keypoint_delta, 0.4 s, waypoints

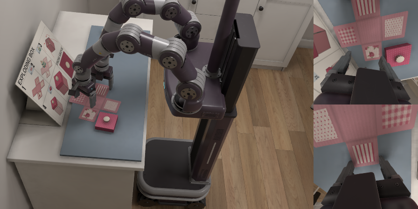R -153 1291 1210, 0 100 1, -97 0 23, 77. L -216 1229 1052, -1 100 0, 83 1 -56, 85. Base. Camera 1315, 7 76 65, 100 -9 0

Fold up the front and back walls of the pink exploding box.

R510498505493500495504499503 L500500500 B500500500
